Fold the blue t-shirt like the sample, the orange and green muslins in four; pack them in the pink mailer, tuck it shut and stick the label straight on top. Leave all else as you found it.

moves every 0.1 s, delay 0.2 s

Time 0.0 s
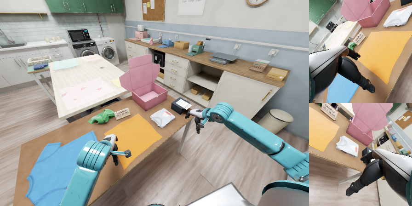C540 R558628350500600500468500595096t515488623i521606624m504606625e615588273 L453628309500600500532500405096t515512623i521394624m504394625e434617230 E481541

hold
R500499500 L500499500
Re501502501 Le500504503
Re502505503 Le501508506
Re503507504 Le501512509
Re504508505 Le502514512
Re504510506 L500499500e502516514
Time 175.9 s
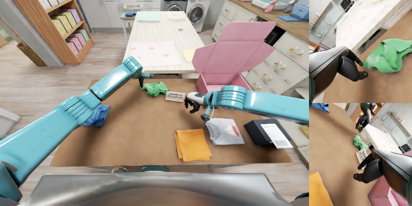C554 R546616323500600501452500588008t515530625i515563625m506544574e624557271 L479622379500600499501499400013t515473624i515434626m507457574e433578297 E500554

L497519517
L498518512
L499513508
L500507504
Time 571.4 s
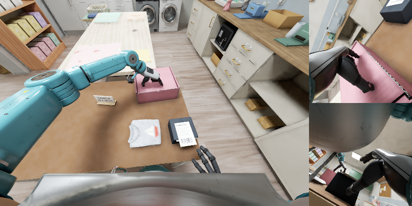C554 R545622269454518587497402519088t515496624i521598627m504601625e619588231 L498615365498598521400500492069t516509622i516394624m506456574e427559304 E500554

R499503502502500501500t500513500i500493499m500487500 L501502491e492498499
R499503503502500501500t500514500i500489500m500488500 L501502491
R499503503502500500500t500514500i500487500m500488500 L501502492
R499503503502500500500t500510500i500488500m500488500 L501502492
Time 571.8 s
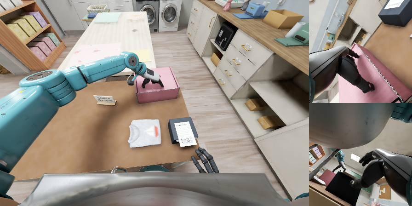C554 R545623270454515587498401516058t515513624i521587625m504585625e618590231 L498615362498598521400500492069t516509622i516394624m506456574e424558304 E500554

R499503503502500500500t500509500i500488500m500488500 L501502491
R499502503502500500500t500499500m500493500 L500502491
R499502503t501507498i500494499m500498499 L499502492500499500500
R499502503501500500500t500499500i500498500m500499500 L499502492
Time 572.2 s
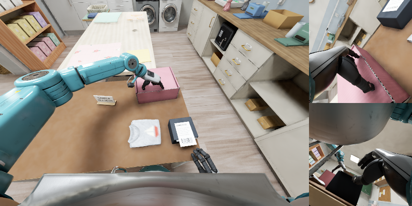C554 R544624271453512588498401513033t515523624i521572625m504571625e616591232 L499615359498598521400500491069t517509622i516394624m506456574e422558303 E500554

R499502503502501500500t500503500i500497500m500497500 L499502492
R498502503t500502500i500498500m500499500 L499501493
R498502504502500500500t501518495i500488497m500494498 L499501492i500501500
R499501504t500501500i500499500m499500500 L499501492t501499500
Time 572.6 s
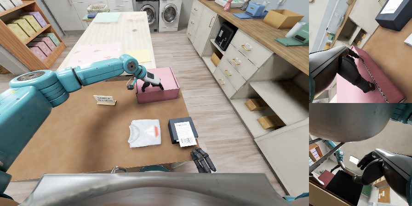C554 R544625272454510588499401511029t515525624i521568625m504569625e615592232 L498615356498598521400500491069t518509622i515394623m506456574e420558302 E500554

R499501504501500500500t501510498i500493499m500496500 L499501492
R498501503501500500500t499492503i500505502m500501502 L499501493
R498501503m500500501 L499501493
R499501504501500501500 L499501493
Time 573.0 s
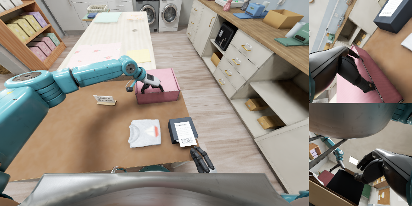C554 R543625274454508588498400509016t516534623i521563624m504566625e614593233 L498615353498598521400500491068t517508622i515395623m506456574e417558302 E500554

R499501504502500501500 L498501493
R499501504 L498501492t501500501
R498500505501500500500 L498501493
R498500505501500500500 L499501493
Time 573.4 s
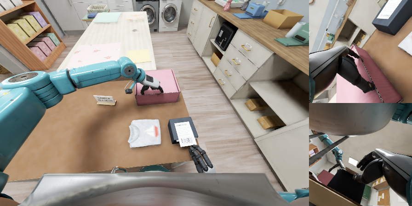C554 R543625275454506588499400507025t515527625i521567626m504567625e613594234 L497615350498598521400500491068t517508622i515395623m506456574e415558301 E500554

R498501505 L499501493t501499500
R498501505501500500500 L499501493
R498501505 L498501493
R498501505501500500500 L498501493
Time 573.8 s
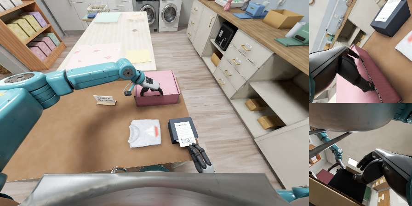C554 R542625277454505589500400505025t515527625i521567626m504567625e612595235 L497615347498598521400500491068t516508622i515395623m506456574e413558300 E500554

R498500505 L498501493t502500500
R498500505 L498501493e495497499
R498500506501500500500 L498501494
R498500506 L498501494500499499500t503500500
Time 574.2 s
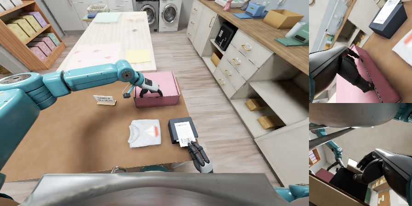C554 R541626280454504589499400504025t515527625i521567626m504567625e611596236 L496615344498598521400500491068t515508622i515395623m506456574e411557300 E500554

hold
hold
hold
Lt504500500
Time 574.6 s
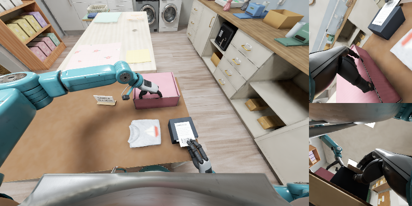C554 R540625281454503589499400503025t515527625i521567626m504567625e611596237 L496615343498598521400500490068t515508622i515395623m506456574e410557299 E500554

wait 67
Rt500502500i500498500m500499500 L500500500t503498502i500502501
Rt500506500i500494500m500495500 L500497500t501486504i500513502
R500501501 L500493501t500481503i500518502
Rt500506500i500494500m500495500 L501490502t500485501
Rt500505500i500494500m500494500 L500488503i500511500
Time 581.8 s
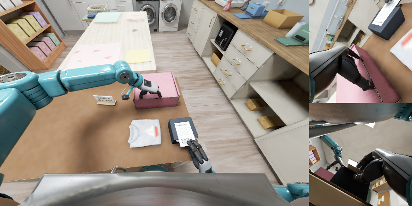C554 R540626281454503589499400503017t515531625i521563626m504564626e611596237 L496614342498598521400500490052t516498625i515406626m506456574e410556299 E500554

Rt500505500i500494500m500495500 L500488503t499495499i500511500
Rt500505500i500493500m500494500 L499488505t499493500i500511500
Rt500505500i500496500m500494500 L500488509t500491500i500505500
Rt500506500i500499499m500499500 L500487514t500498500i500505500
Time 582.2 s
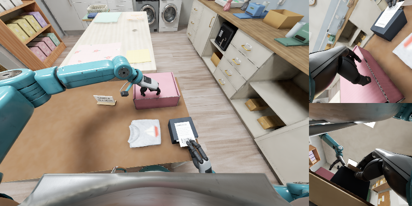C554 R540625281454503589500400503004t515538625i521557627m504557626e611596237 L495608344498598521401500490033t515487625i515422626m506456574e410554300 E500554

Rt500502499i500495498m500498499 L499486517t500498500
Rt501505498i500492498m500497498 L499486520t500497500
Rt501508497i499489497m500495498 L499488521t500495499i500505499
Rt501510496i499488496m500494498 L499490522t500499500i500501500
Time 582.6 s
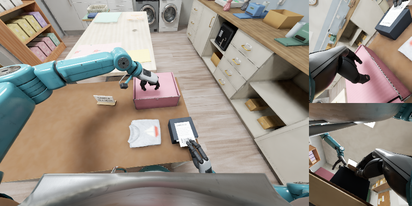C554 R540625281454503589500400503000t515542624i521556626m504557626e611596237 L495603351498598521401501490028t515483625i515425626m506456574e413552301 E500554

L499491523t500499500
Rm501495497 L499493522
L499494522500500500500
L500495523
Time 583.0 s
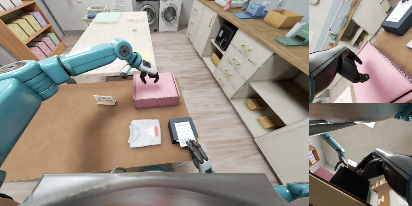C554 R540625281454503589500400503000t515544623i521554626m504555625e611596237 L495599361499598521400501490025t515481625i515426626m506456574e418551303 E500554

Rm500496498 L500496525
L499496526
L499497527
L500498526
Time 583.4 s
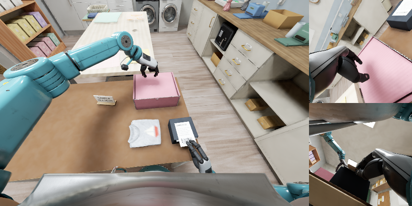C554 R540625281454503589500400503000t515544623i521554626m504555625e611596237 L494597370499598520400501490025t515481625i515426626m506456574e427550306 E500554

L500500516
L500500506
hold
hold
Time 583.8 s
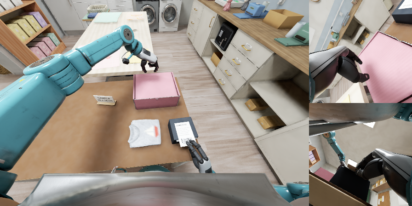C554 R540625281454503589500400503000t515544623i521554626m504555625e611596237 L494597377499598520400501490025t515481625i515426626m506456574e435549307 E500554

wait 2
R500500499
R500497499
R500496499
R500495499
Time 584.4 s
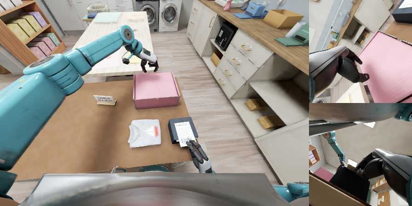C554 R540624281454503589500400503000t515543623i521554626m504554625e611596237 L494597377498598521400501490025t515481625i515426626m506456574e435549307 E500554

R500494498
R500494498
R501495498
R500495500
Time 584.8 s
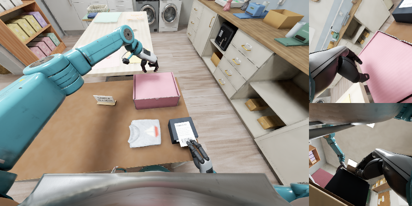C554 R540622281454503589499400503000t515543623i521553626m504554625e613595237 L494597377498598521400501490025t515481625i515426626m506457574e435549307 E500554

R500495500
R500494500
R500494499
R500495499
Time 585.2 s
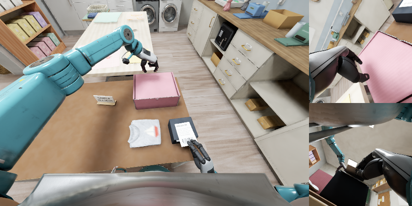C554 R540620280454503589499400503000t515543623i521553626m504554625e614593236 L494597377498598521400501490025t515481625i515426626m506457574e435549307 E500554

R500495499
R500495499
R500497500
R500499500
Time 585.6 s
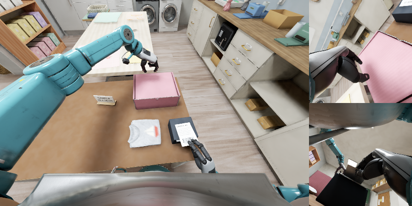C554 R540618280454503589499400503000t515543623i521553626m504554625e615592236 L494597377498598521400501490025t515481625i515426626m506457574e435549307 E500554

hold
hold
R500494500
R500489501
R500486501t501510496m500498499
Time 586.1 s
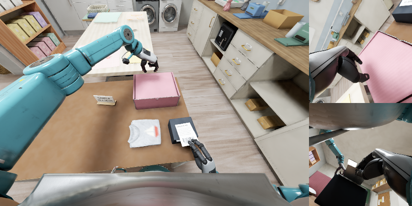C554 R540617280454503589499400503000t515543623i521553626m504554625e616592236 L494597377498598521400501490025t515481625i515426626m506456574e435549307 E500554

R500486502
R500487502
R500487503499500500500
R500487503
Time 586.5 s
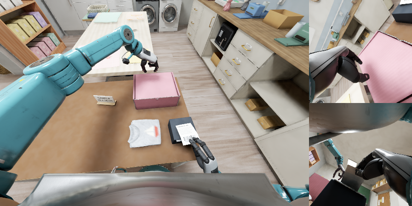C554 R540612281454503589499400503000t515543623i521553626m504555625e618589236 L494597377498598521400501490025t515481625i515426626m506457574e435549307 E500554

R500487504
R499487505499500500500
R498486507
R496485510498500500500
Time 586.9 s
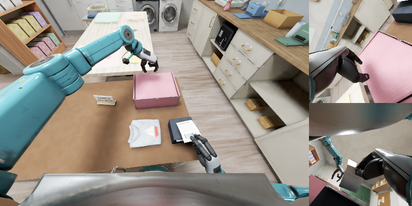C554 R540606282454505589499400505000t515543623i521553626m504555625e621586237 L494597377498598521400501490025t515481625i515426626m506456574e435549307 E500554

R495485514498500500500
R493486517498500500500
R492486519498501500500e501498510
R491487520497501500500
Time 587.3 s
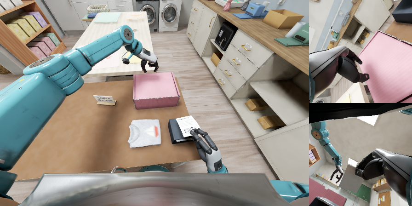C554 R538600288454508589499400508000t515543623i521553626m504555625e622584239 L494597377498598521400501490025t515481625i515426626m506456574e435549307 E500554

R491490520497501500500
R491492520497500499500
R491492519497500499500
R491493520497501500500
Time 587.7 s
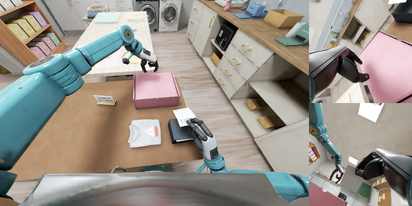C554 R535595296455511589499401512000t515543623i521553626m504555625e621584243 L494597377498598521400501490025t515481625i515426626m506456574e435549307 E500554

R490493520497501500500
R489494521497500500500
R489495522497500500500
R488495523497500499500
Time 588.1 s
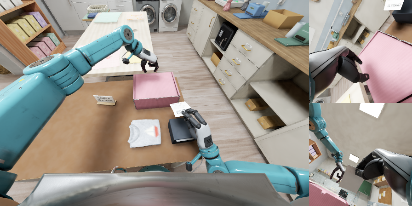C554 R531593304456515589498401516000t515543623i521553626m504555625e619586246 L494597377498598521400501490025t515481625i515426626m506456574e435549307 E500554

R487495523497501499500
R487496524496501500500
R486497524496500500500
R486498525496500499500e488505517
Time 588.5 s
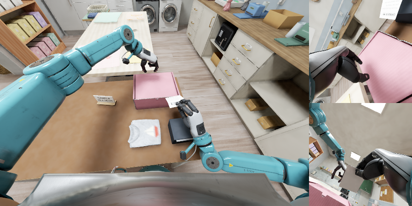C554 R525591314457519588498402520000t515543623i521553626m504555625e615589251 L494597377498598521400500490025t515481625i515426626m506456574e435549307 E500554

R487498524497500499500e488504517
R491498515498500500500
hold
R500500500
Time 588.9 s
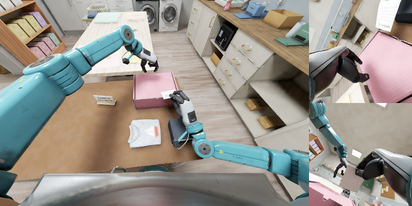C554 R520590324457524587497403525000t515543623i521553626m504555625e610591257 L494597377498598521400501490025t515481625i515426626m506456574e435549307 E500554

hold
hold
hold
R495500510499500500500
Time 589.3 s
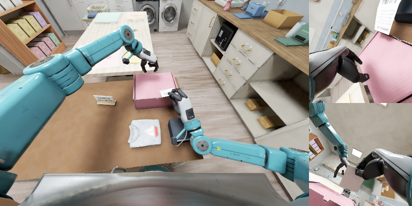C554 R519590325457524587498403526000t515543623i521553626m504555625e610591258 L494597377498598521400501490025t515481625i515426626m506456574e435549307 E500554

R490500520498500500500
R488501524498500499500
R489501524498499499500
R490501523498499500500
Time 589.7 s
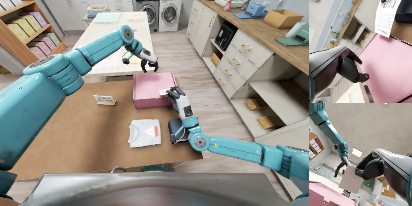C554 R516590330457526587498404527000t515543623i521553626m504555625e606593261 L494597377498598521400501490025t515481625i515426626m506457574e435549307 E500554

R490501522498500500500
R490502521498500500500e488500515
R490502520498500500500
R491503519498500499500
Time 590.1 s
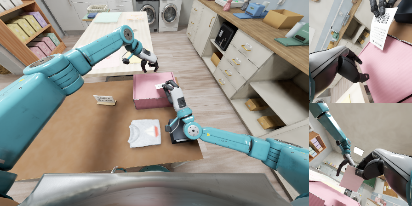C554 R511591341456528585497405530000t515543623i521553626m504555625e601593267 L494597377498598521400501490025t515481625i515426626m506457574e435549307 E500554

R492503519498500499500
R492503519498500500500
R492503518498500500500
R493504517498500500500
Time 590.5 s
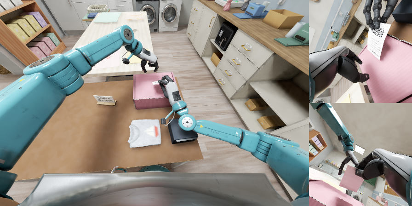C554 R508592348457531585496405532000t515543623i521553626m504555625e596594272 L494597377498598521400500490025t515481625i515426626m506457574e435549307 E500554

R494504516498500500500
R494505516498500499500
R494505515498500499500
R494506515498500500500
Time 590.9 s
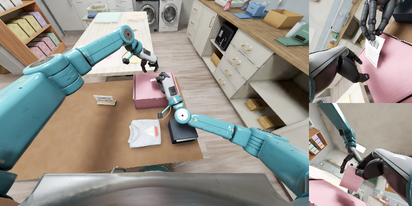C554 R505594355456533584496406535000t515543623i521553626m504555625e592594275 L494597377498598521400501490025t515481625i515426626m506456574e435549307 E500554

R495507513e492497509
R498504508499500500500e496497506
R499501503
hold
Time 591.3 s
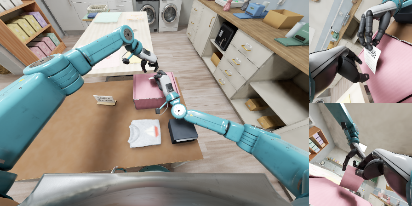C554 R503597361457535583496407537000t515543623i521553626m504555625e588593278 L494597377498598521400501490025t515481625i515426626m506456574e435549307 E500554

hold
hold
R501501500
R501503500
R500505499
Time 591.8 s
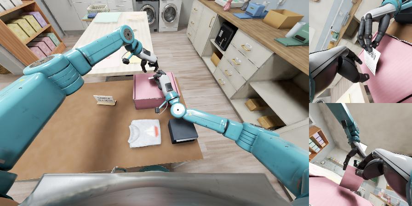C554 R503597361456535583496407537000t515543623i521553626m504555625e588593278 L494597377498598521400501490025t515481625i515426626m506457574e435549307 E500554

R500505498499500500500
R500504497
R501503497499500500500t502510496
R500504497498500500500
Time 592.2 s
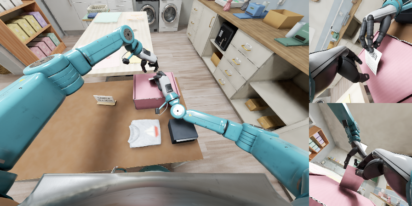C554 R503598361457536583496408538000t515543623i521553626m504555625e588594278 L494597377498598521400501490025t515481625i515426626m506456574e435549307 E500554

R500504497
R500504497499500500500
R501504497499500500500
R500505497
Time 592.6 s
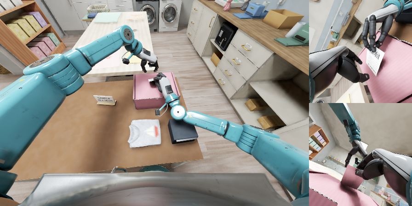C554 R503600359457538582496408540000t515543623i521553626m504555625e589594277 L494597377498598521400501490025t515481625i515426626m506456574e435549307 E500554

R500505497499500499500
R500505497498499499500
R500504497
R500504497499500500500
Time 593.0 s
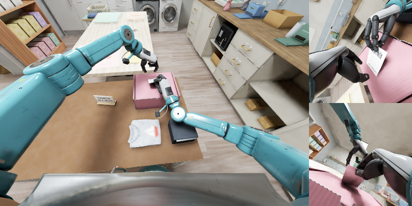C554 R503602358457539581495409541000t515543623i521553626m504555625e589595276 L494597377498598521400501490025t515481625i515426626m506457574e435549307 E500554

R500505498499500500500
R500505498498500500500
R501505498
R501504498499500500500
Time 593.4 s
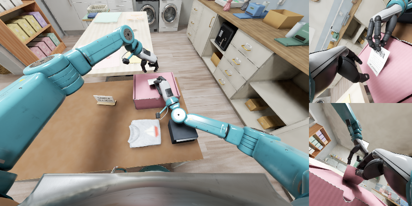C554 R503604357456541580495410543000t515543623i521553626m504555625e589595275 L494597377498598521400501490025t515481625i515426626m506456574e435549307 E500554

R501505498499500500500
R500504498
R500502499499500500500
hold
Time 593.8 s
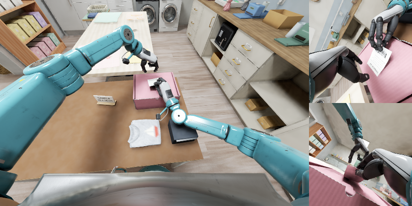C554 R503606356456542579495411545000t515543623i521553626m504555625e590596274 L494597377498598521400501490025t515481625i515426626m506456574e435549307 E500554

hold
hold
R499500500500501500500
R498500500500503500500
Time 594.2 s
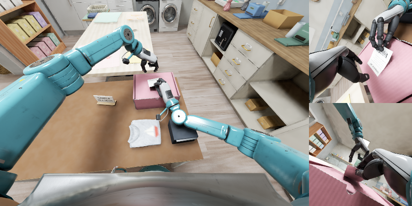C554 R503606356456543579495411545000t515543623i521553626m504555625e590596274 L494597377498598521400501490025t515481625i515426626m506456574e435549307 E500554

R497501500500504500500
R496500500500505500500
R496500500500506500500
R496500499500506500500
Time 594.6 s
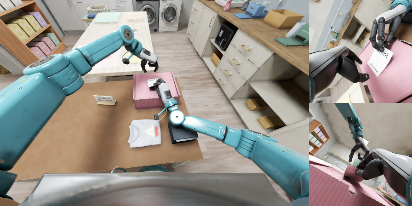C554 R502606356461543582498411546000t515543623i521553626m504555625e587597274 L494597377498598521400501490025t515481625i515426626m506456574e435549307 E500554

R497500500500505500500
R498500500500504500500
R499500500
hold
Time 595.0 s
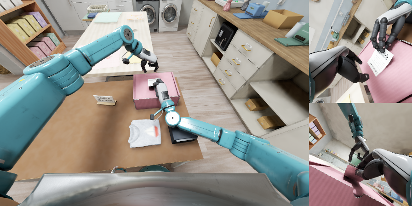C554 R501607356467543584501411546000t515543623i521553626m504555625e583599273 L494597377498598521400501490025t515481625i515426626m506457574e435549307 E500554

hold
L503505501
L507510502
L509513502500500499500
